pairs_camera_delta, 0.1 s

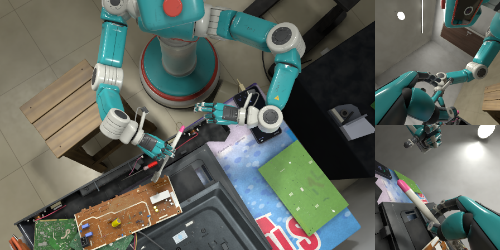R -47 70 953, 52 40 75, 69 32 -65, 8, tips 9 21 82, 16 39 83, 4 40 83, -6 28 39, -14 27 35. L 43 -36 909, -70 3 71, 70 22 68, 45, tips 10 -3 82, 16 -58 83, 4 -58 83, -7 -26 44, -14 -26 39. Camera 1061, 0 -18 -98

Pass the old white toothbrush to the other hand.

R: position x=+22 y=-28 z=-9 rotation rx=-2.7 ry=+2.2 rz=-12.5 grip=-8 thumb thumb_x=+1 thumb_y=+9 thumb_z=-3 index index_x=-1 index_y=-4 index_z=-1 middle middle_x=+0 middle_y=-5 middle_z=-2 ring ring_x=+0 ring_y=+0 ring_z=+0 little little_x=+0 little_y=+0 little_z=+0 | L: position x=+0 y=-1 z=+0 rotation rx=+0.0 ry=-0.1 rz=+0.0 grip=+1 thumb thumb_x=+0 thumb_y=+0 thumb_z=+0 index index_x=+0 index_y=+0 index_z=+0 middle middle_x=+0 middle_y=+0 middle_z=+0 ring ring_x=+0 ring_y=+0 ring_z=+1 little little_x=+1 little_y=+0 little_z=+0
